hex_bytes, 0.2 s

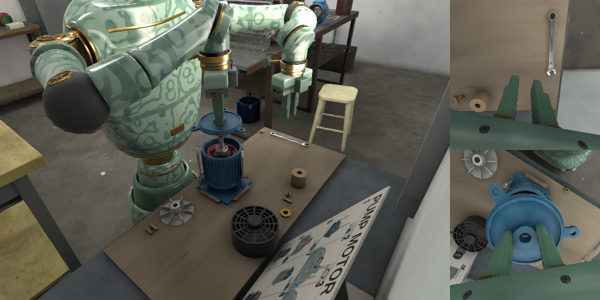R -30 322 586, 0 100 -1, -3 1 100, 31. L 167 400 737, 0 100 0, 81 0 58, 17. Base. Camera 553, -3 58 81, 100 5 0

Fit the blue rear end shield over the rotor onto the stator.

80B7FE802800800800CCD800800800800800800D75800800800
